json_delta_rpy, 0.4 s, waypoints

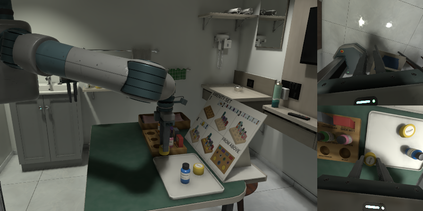R 541 -379 77, 0 0 -100, -38 -93 0, 42. L 380 375 133, 0 0 -100, 100 4 0, 22. Base. Camera -17 -1094 525, 57 77 -28, 81 -59 2

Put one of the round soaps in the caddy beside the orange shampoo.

{"right": {"position": {"x": 55.7, "y": 158.1, "z": 1.6}, "rotation": {"roll": 0.0, "pitch": 0.1, "yaw": 0.0}, "grip": 0.30}, "left": {"position": {"x": 0.5, "y": 0.6, "z": -0.4}, "rotation": {"roll": -0.1, "pitch": 0.0, "yaw": 0.0}}, "base": {"forward": 0.0, "left": -0.1, "turn_left": 0.0}}
